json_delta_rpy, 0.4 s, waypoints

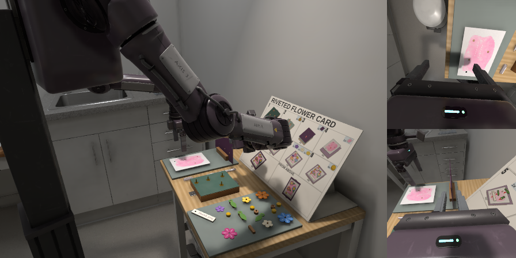R 558 -64 129, 29 87 -39, 95 -31 1, 24. L 452 173 71, 0 0 -100, -31 -95 0, 110. Base. Camera -127 -729 567, 55 75 -37, 79 -61 -6

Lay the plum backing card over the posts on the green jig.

{"right": {"position": {"x": 7.3, "y": 21.8, "z": -8.9}, "rotation": {"roll": 0.0, "pitch": 0.1, "yaw": 0.0}}, "left": {"position": {"x": 0.2, "y": -0.2, "z": -0.1}}}
